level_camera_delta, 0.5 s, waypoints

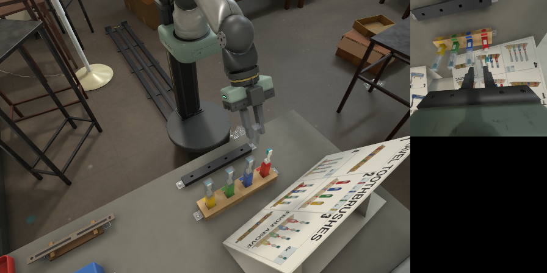R 94 485 398, 21 87 -45, 90 1 43, 21. Camera 688, -4 78 62, 100 6 0

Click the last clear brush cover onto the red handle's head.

R539487483500491499479
